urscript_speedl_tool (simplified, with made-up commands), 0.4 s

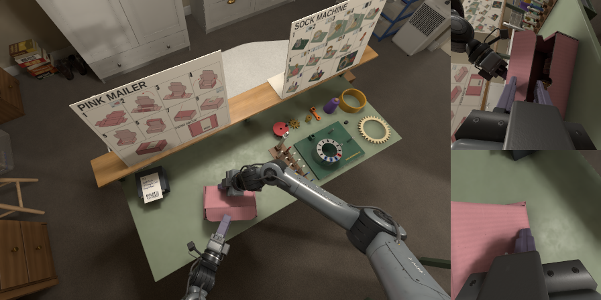R -14 846 179, -51 86 6, -2 -8 100, 0. L 5 827 45, 39 22 89, 1 97 -25, 36. Base. Head 0 68. Camera 944, 0 93 37, 100 0 0

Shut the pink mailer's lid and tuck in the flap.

right: speedl(in_tool([-0.007, -0.012, 0.007, 0.00, 0.00, 0.00]), a=5)
right: rq_move(255)
left: speedl(in_tool([-0.003, 0.035, 0.007, -0.60, 0.00, -0.27]), a=5)
left: rq_move(159)
set_base([0.000, 0.000, 0.000])
set_head([0.00, 0.00])
